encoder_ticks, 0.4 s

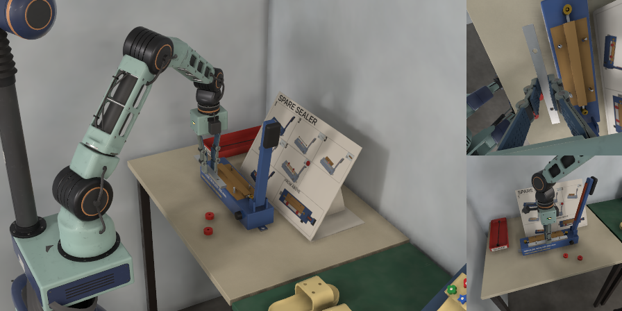R joints -12 32 19 98 -12 53 130, 484 229 929, -1 1 -100, 100 -7 -1, 17. Torso joints 332. Camera -349 -1347 1979, 44 75 -50, 87 -50 0
1908,2411,2263,3158,1912,2648,3523,17,332

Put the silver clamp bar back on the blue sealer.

1918,2481,2243,3068,1903,2661,3486,0,332
